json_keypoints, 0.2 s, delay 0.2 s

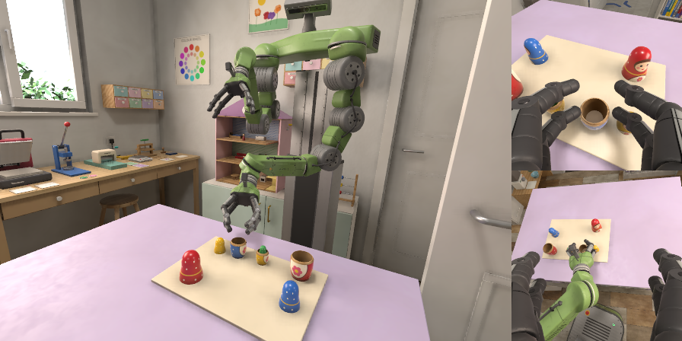R 441 -24 428, 56 34 -75, 36 -92 -14, 126, tips 18 -74 147, 18 74 147, -18 74 147, -18 -74 147. L 561 154 99, 70 48 -54, 56 -83 0, 39, tips 18 27 147, 18 -28 146, -18 -27 147, -18 28 147. Base. Camera 1012 628 426, -71 -66 -24, -68 73 4
{"right": {"points": [373.8, -64.2, 518.3, 415.1, 43.5, 438.2, 467.7, -91.2, 417.4], "thumb": [18.4, -73.8, 146.7], "index": [18.4, 73.6, 146.7], "middle": [-18.4, 73.6, 146.7], "ring": [-18.4, -73.7, 146.7]}, "left": {"points": [477.1, 96.6, 163.2, 577.3, 129.4, 98.8, 544.0, 178.3, 99.0], "thumb": [18.4, 27.4, 146.5], "index": [18.4, -27.8, 146.4], "middle": [-18.4, -27.3, 146.6], "ring": [-18.4, 27.9, 146.7]}, "base": [0.0, 0.0, 0.000]}

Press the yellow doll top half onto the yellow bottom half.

{"right": {"points": [373.7, -64.8, 518.3, 414.9, 43.0, 438.2, 467.6, -91.6, 417.4]}, "left": {"points": [499.0, 16.7, 159.3, 590.3, 76.0, 100.7, 545.7, 115.0, 100.7], "thumb": [18.4, 26.7, 146.4], "index": [18.4, -27.1, 146.3], "middle": [-18.4, -27.4, 146.6]}, "base": [0.0, -0.1, 0.000]}
